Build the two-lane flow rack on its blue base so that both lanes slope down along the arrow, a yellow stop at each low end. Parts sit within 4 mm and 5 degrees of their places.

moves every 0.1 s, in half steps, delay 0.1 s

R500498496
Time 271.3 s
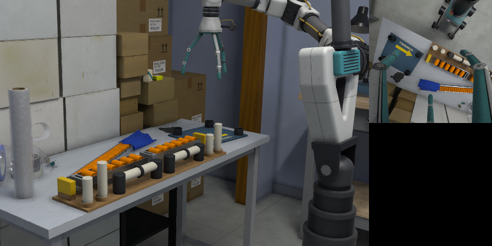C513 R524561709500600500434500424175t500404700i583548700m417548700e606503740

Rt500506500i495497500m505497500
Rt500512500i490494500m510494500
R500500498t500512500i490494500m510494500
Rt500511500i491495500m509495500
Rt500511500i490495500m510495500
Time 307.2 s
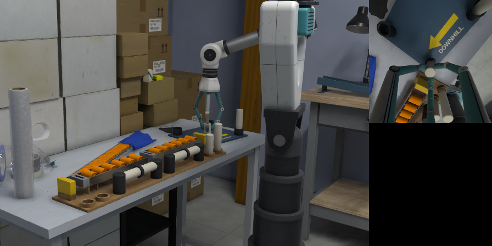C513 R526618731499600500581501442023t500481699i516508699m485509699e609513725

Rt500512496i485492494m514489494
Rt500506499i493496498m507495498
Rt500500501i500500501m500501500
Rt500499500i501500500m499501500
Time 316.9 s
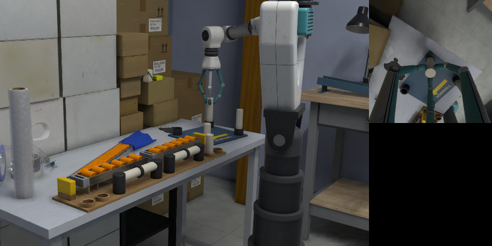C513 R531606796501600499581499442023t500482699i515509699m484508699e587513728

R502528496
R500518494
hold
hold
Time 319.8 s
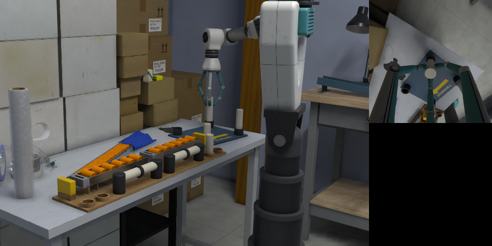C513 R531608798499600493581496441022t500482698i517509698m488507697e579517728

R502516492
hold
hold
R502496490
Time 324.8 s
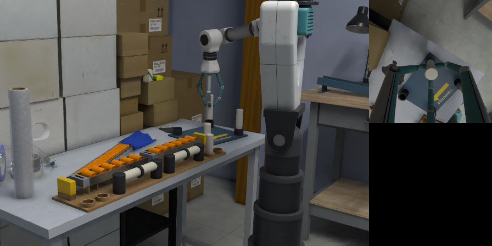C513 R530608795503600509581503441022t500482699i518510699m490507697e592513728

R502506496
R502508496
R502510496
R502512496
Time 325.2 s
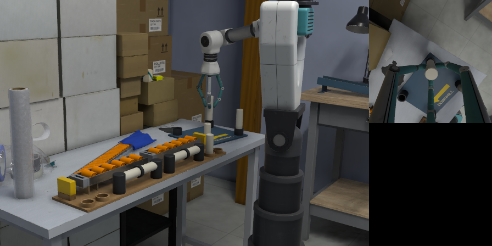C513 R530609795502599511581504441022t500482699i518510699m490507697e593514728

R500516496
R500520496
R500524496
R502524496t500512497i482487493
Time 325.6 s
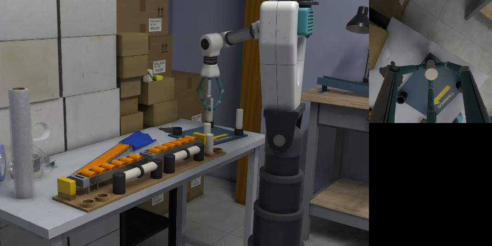C513 R530613795502599510581504441022t500482699i518510699m490507697e592514728

R502522496
R502514496
R502506496
hold
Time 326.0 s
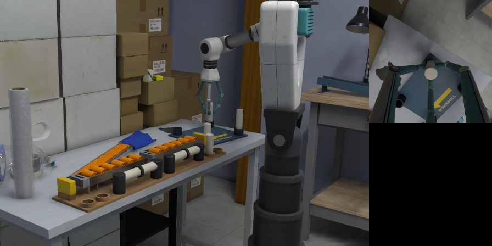C513 R530617795502599510581504441022t500481699i519509699m490507697e591516728

hold
Rt500506498i491494497m507496497
Rt500499500i500500501m500500501
Ri501500500m499500500
Rt500499500i501501500m499501500
Rt500498500i501501499m498501499
Rt500497500i502501500m498501500
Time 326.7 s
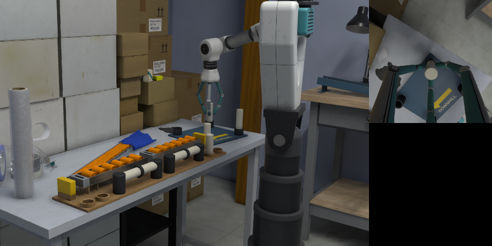C513 R530617795502599511581504442026t500479699i520510700m489508698e591516728

Rt500493500i505503500m490505501
Ri504503500m490505502
Rm491504502
Ri500501500
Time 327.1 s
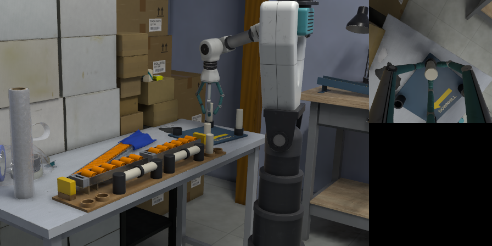C513 R530617795502599510581504442039t500473699i524513700m481512698e591516728

R500484496m498501500
R500464496e496488502
R500434490m499501500
R502406482
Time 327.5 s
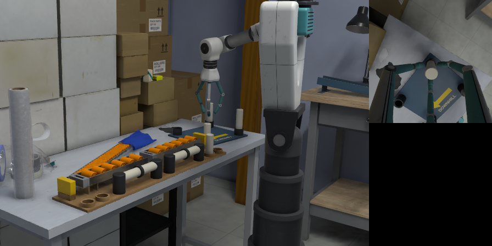C513 R530616795502599510581504442043t500472699i525514700m476514699e591515728

R501394458
R499402428498500500500
R495426400496500500500
R496456380
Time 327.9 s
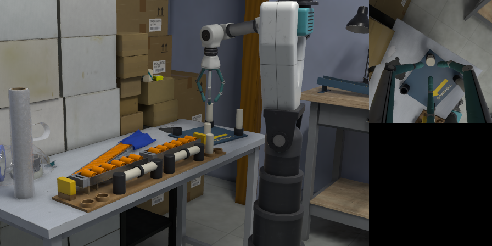C513 R530601790502599511581505442043t500472699i525514700m476514699e599511727

R494480368496500500500
R494496362494500500500
R494502360
R494506362494500500500
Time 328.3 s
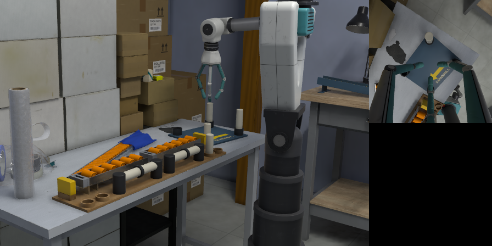C513 R529596767502600509581504441043t500472699i525514700m476514699e610511724

R494506362494500502500
R494506362494500502500
R494506360494500502500
R494508360494500500500
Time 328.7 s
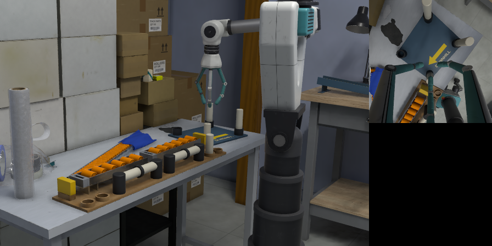C513 R528597747501600507581503441043t500472699i525514700m476514699e614511723

R494508360494500500500
R494508362494500500500
R494506362494500502500
R494506362494500502500
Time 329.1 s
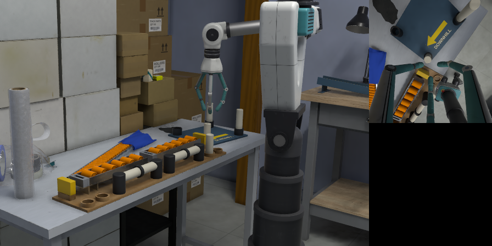C513 R528599724501600504581502441043t500472699i525514700m476514699e615511723

R494510364
R494514368494500500500
R494520382
R497526408496500500500
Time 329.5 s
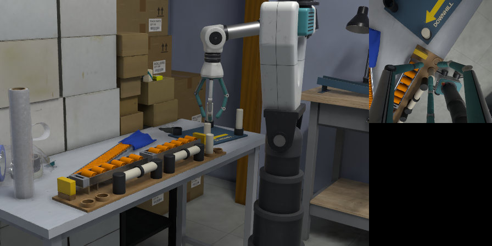C513 R527601702500600502581501441043t500472699i525514700m476514699e610511725

R499530438
R500530466
R500522484
hold
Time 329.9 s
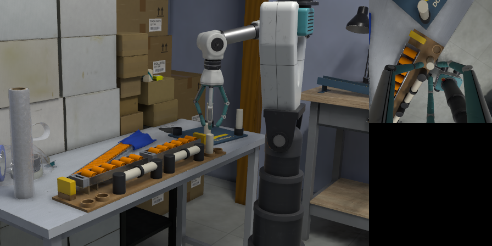C513 R526606690500600500581500441043t500472699i525514700m476514699e604513726

R500504496
hold
hold
hold
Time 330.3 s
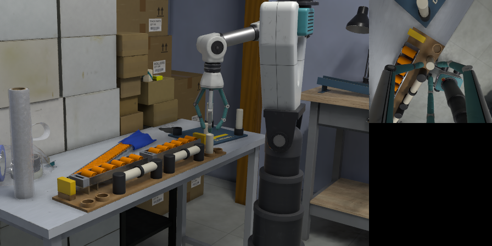C513 R526607689500600500581500441043t500472699i525514700m476514699e604513726

hold
hold
R500498500
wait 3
R500510498
R500522498
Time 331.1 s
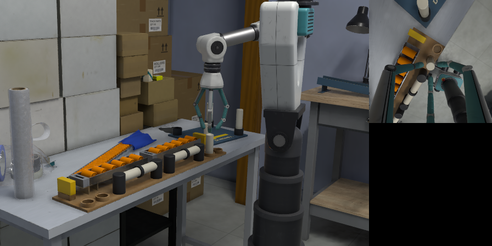C513 R526608690500600500581500441043t500472699i525514700m476514699e604513726

R500538498
R502546498
R502544498
R502536498
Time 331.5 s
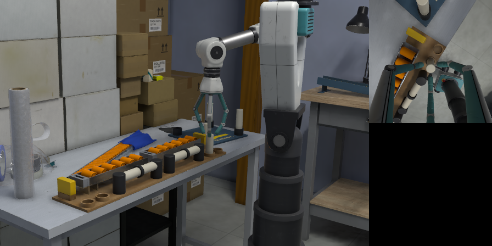C513 R526613690500600500581500441043t500472699i525514700m476514699e602514727

hold
hold
R500502496
Rt500502500i497499500m502499500
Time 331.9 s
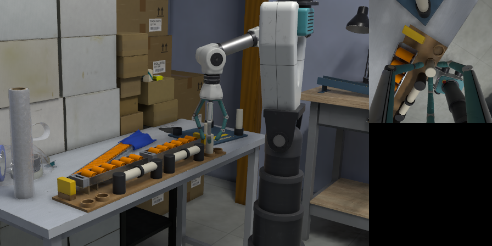C513 R526618690500600500581500441043t500472699i525514700m476514699e601515727

Rt500504500i495498500m504497500
hold
Rt500504500i496497500m504497500
Rt500504500i496497500m504498500
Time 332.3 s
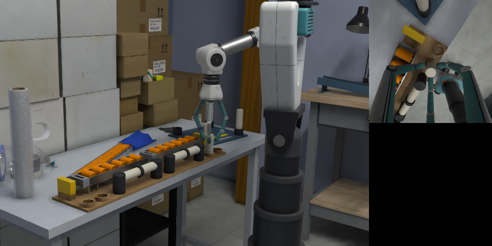C513 R526618690500600500581500441036t500475699i520512700m479512699e601515727

Ri496497500m504498500
Rt500504500i496498500m504498500
Rt500504500i496498500m504498500
Ri499500500m499500500
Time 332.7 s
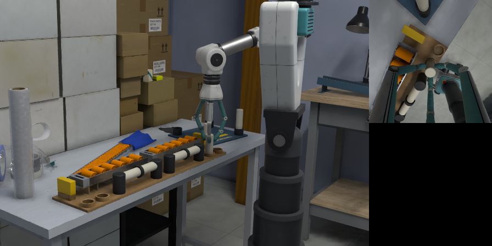C513 R526618690500600500581500441027t500480699i517509700m483510699e601515727

Rt500502499i495497498m505497498
Rt500507498i488493496m512493496
Rt500512496i482489493m518489493
hold
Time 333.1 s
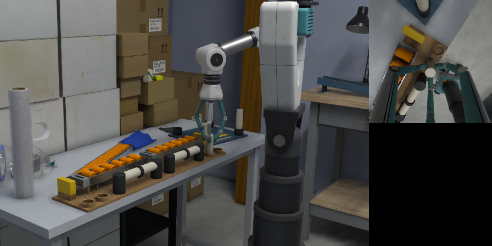C513 R526618690500600500581500441024t500481699i515509699m484509699e601515727

Rt500513496m517491494
Ri483491493
Rt500512496
Rm516490494
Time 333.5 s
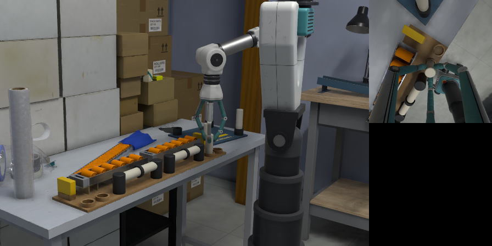C513 R526618690500600500581500441023t500482699i515508699m485509699e601515727

hold
hold
R500474498
R500448502
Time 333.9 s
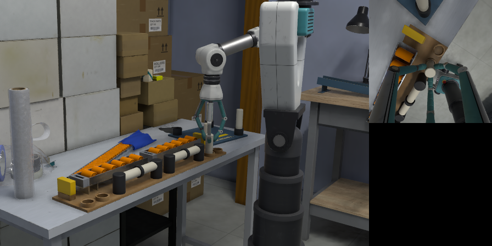C513 R526618690500600500581500441022t500482698i514508699m485509699e601515727

R494416516
R486398534
R473406566
R463426591
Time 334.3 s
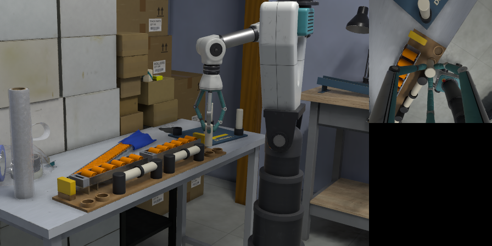C513 R525607692500600500581500441022t500482698i514508699m484509699e604513726

R454456611
R450478623
R448492627
R450500629
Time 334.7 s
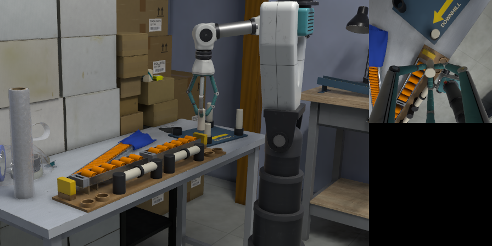C513 R518598709500600500581500441022t500482698i514508699m484509699e604512726

R450502629
R448502629e450502509
R448500627e440500509
R448502627
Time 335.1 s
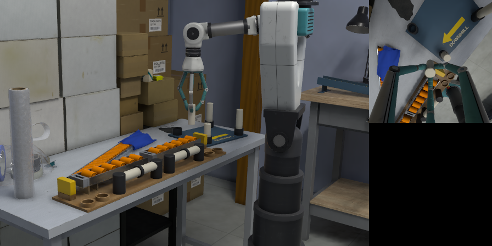C513 R509599731501600499581499441022t500482698i514508699m484509699e597513728

R450506625
R452514619
R463526595
R473536568
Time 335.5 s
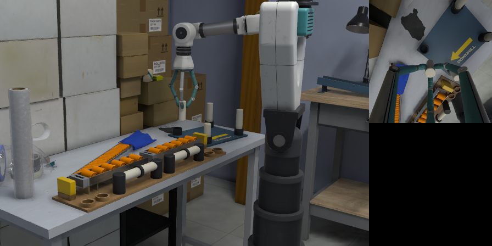C513 R500600752501600499581499441022t500482698i514508699m484509699e585513729

R487538536
R494530514
R500518502
hold
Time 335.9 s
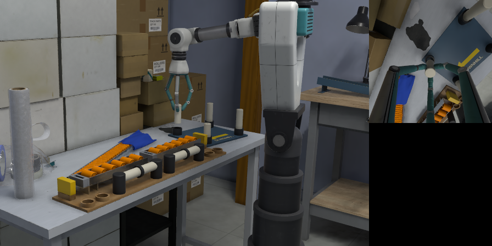C513 R496607761500600499581499441022t500482698i514508699m484509699e578516728

hold
hold
R500500498
R500504498
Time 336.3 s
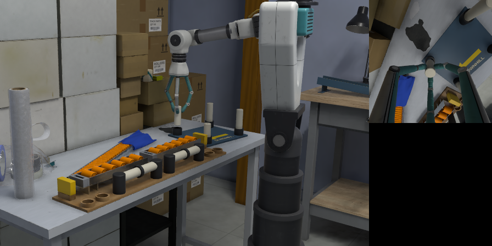C513 R496608761500600500581500441022t500482698i514508699m484509699e578516728

R500510498
R500514498
R500520496498500498500
R502524496
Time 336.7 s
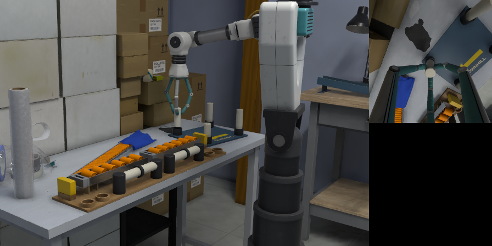C513 R496610762500600500581500441022t500482698i514508699m484509699e577517728

R502528496
R502528498
R502530498
R500528498
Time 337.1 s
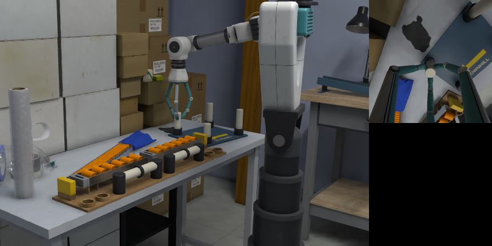C513 R496616761501600499581499441022t500482698i514508699m484509699e575519728

R500518496
R500508496
hold
hold
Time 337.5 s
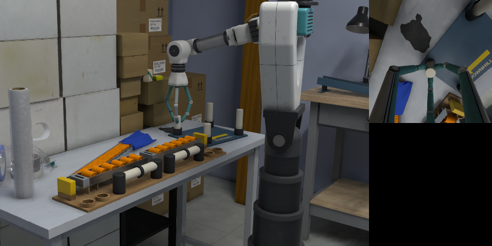C513 R496618761501600499581499441022t500482698i514508699m485509699e574520728

Rt500506498i492496497m509495497
Rt500500501i500500501m500500501
Rt500499500i501500500m499500500
Rt500498500i501501500m498501500
Rt500498499i501501499
Rt500497500i502501500m498501500
Rt500497500i503502500m497502500
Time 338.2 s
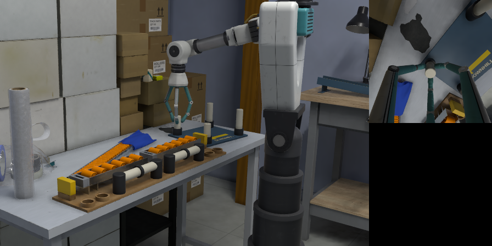C513 R496619761501600499581499441027t500479698i516510699m482510699e574520728

Ri505503500m497502500
Rt500498501m497502500
hold
R502484496t500499501
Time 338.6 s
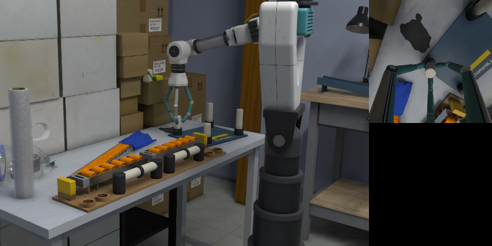C513 R496619761501600499581499441036t500476699i521512699m479512699e574520728

R502462496
R502434482
R503412462
R505410430t500494500i505503500m495503500
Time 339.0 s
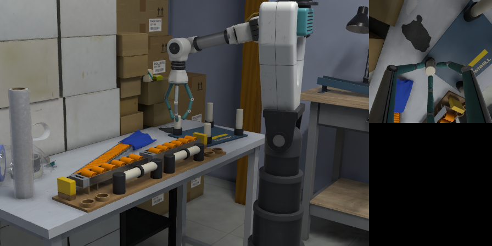C513 R496614761501600499581499441038t500475700i522513699m478513699e576518728

R509430398t500489500i510505500m490505500e540472503
R512458374500500500500t500490500i509505500
R512482362m495503500
R512496358
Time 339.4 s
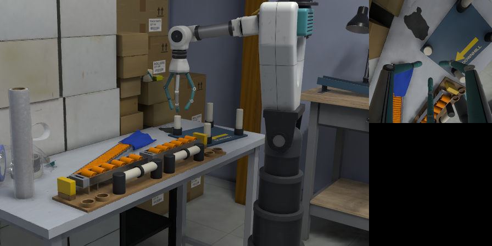C513 R497602747500600500581500441057t500465700i530517699m470517699e583514729

R512502356
R512506356
R512506356
R512506356500500500500
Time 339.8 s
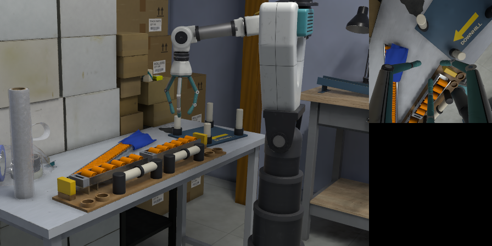C513 R499603724500600500581500441060t500464700i532518699m469518699e586514729

R512506356
R510506356e474502502
R510506356e464502501
R512506356e452504499
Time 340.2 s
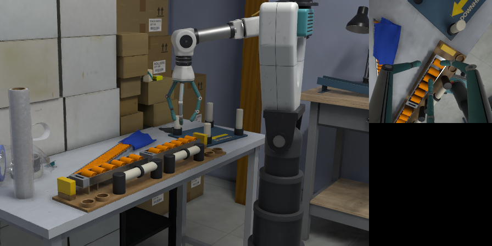C513 R501604701500600501581500441060t500464700i532518699m469518699e583515729

R512506356
R512508356
R512512360
R512518376500502502500
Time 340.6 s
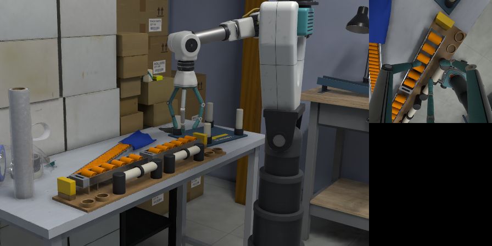C513 R503606677500600501581500441060t500464700i532518699m469518699e573516728

R509526400
R507528432
R505530462498500500500e478512494
R502524484
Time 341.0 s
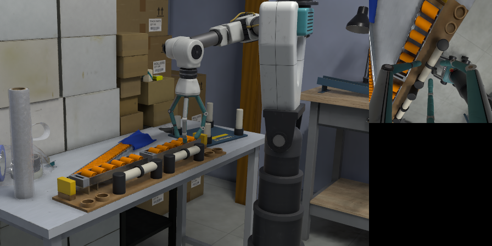C513 R505610660499600501580501440060t500464700i532518699m469518699e561520726

hold
hold
hold
hold
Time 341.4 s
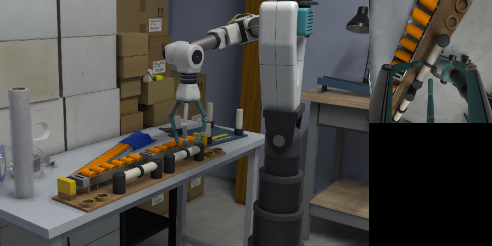C513 R505613658500600500580500441060t500464700i532518699m469518699e559521725

R502510498
R502522496
R502536496
R500544496
R500544498
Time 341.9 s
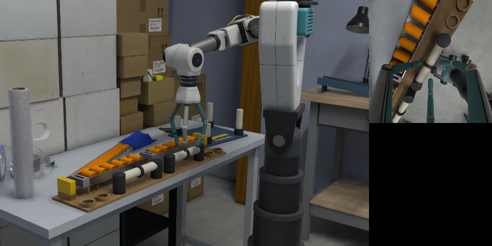C513 R505616658500600500580500441060t500464700i532518699m469518699e559522725

R500536498502500500500
R502522498
hold
hold
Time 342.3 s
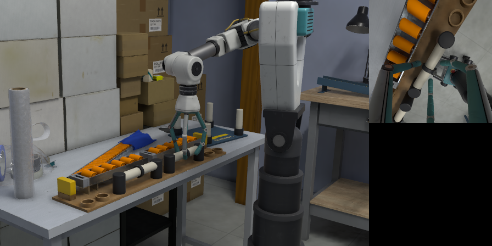C513 R505623658500600500580500441060t500464700i532518699m469518699e558525724

Rt500503500i498499500m502499500
Rt500509500i493496500m507496500
Rt500512500i490494500m510494500
Rt500511500i490494500m510494500
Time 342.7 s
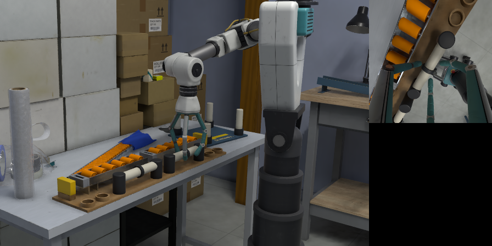C513 R505623658500600501580501441054t500468700i530517699m471517699e558525724

Rt500501499i499499499m501499499
Rt500505498i495497498m505496498
Rt500509496i490493496m510493496
Rt500510497i489493497m511492496
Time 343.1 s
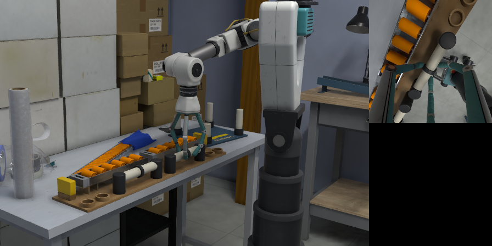C513 R505623658500600501580501441042t500472699i523514699m477514699e558525724

Rt500512497i489492497m512492496
hold
hold
hold
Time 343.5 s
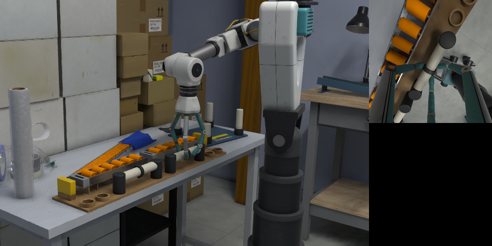C513 R505623658500600501580501441035t500473699i518514698m483514698e558525724

R500472500500498500500m507491498
R502446504
R508414522500492500500
R519398544500484500500
R531404576500474500500
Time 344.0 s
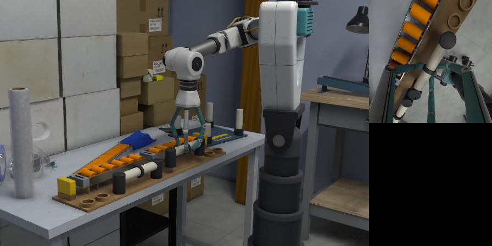C513 R505616659500600500581500442035t500473699i518514698m483514698e560522725

R541422603500466500500
R546444621500460500500
R548460629500456500500
R550470633502454500500
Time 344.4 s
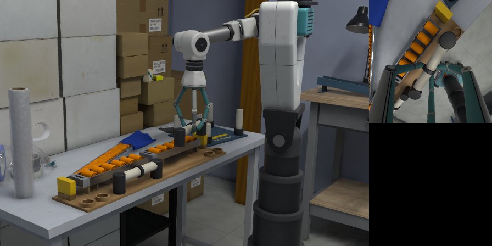C513 R510603674499600500590501457035t500473699i518514698m483514698e579515728

R550474633502454500500
R550474633502454500500
R550474633502454500500i494492498m506490497
R550474635502454500500
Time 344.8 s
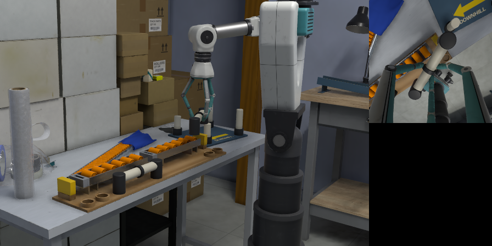C513 R518599697499600500598501481035t500473699i518514698m483514698e601512727

R550474633502454500500
R550474635502454500500i493493497m508493497
R550474633502454500500
R550474635502454500500
